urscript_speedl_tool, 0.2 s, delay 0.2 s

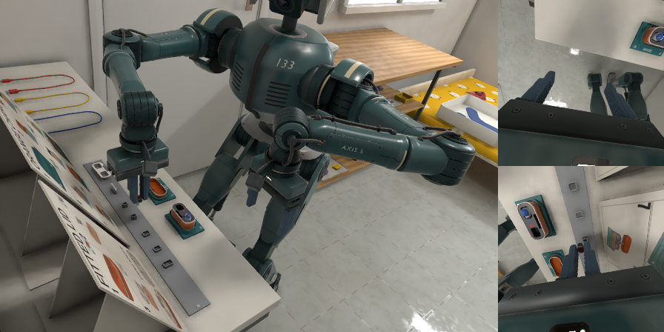R -138 569 626, 1 100 -1, -77 0 -64, 12. L 132 538 582, 0 100 0, -63 0 77, 88. Base. Camera 1429, 10 58 81, 98 -17 0

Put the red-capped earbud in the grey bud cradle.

speedl(in_tool([0.080, -0.165, 0.005, 0.00, 0.00, 0.00]), a=5) # right
rq_move(255) # right
speedl(in_tool([0.000, 0.000, 0.000, 0.00, 0.00, 0.00]), a=5) # left
rq_move(51) # left
set_base([0.000, 0.000, 0.00])
